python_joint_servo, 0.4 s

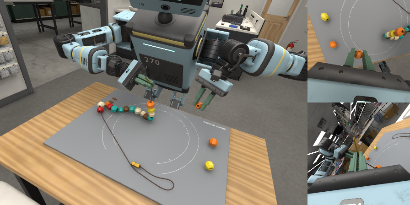R joints 111 33 -91 123 -18 -16 -44, 456 96 183, 28 96 1, 74 -21 -64, 4. L joints 147 77 -99 133 101 -79 38, 410 283 138, 22 -22 -95, -35 -93 13, 23. Torso joints 327. Base. Camera 961 307 475, -78 -29 -56, -42 90 11
right.servo_j([1.933, 0.584, -1.586, 2.142, -0.314, -0.274, -0.772])
right.gripper.move(0.004)
left.servo_j([2.561, 1.338, -1.720, 2.329, 1.755, -1.387, 0.658])
left.gripper.move(0.023)
torso.move(0.327)
base.move(0.000, 0.000, 0.000)

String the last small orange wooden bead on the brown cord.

right.servo_j([1.973, 0.549, -1.596, 2.132, -0.284, -0.301, -0.767])
right.gripper.move(0.000)
left.servo_j([2.587, 1.274, -1.584, 2.329, 1.762, -1.160, 0.691])
left.gripper.move(0.001)
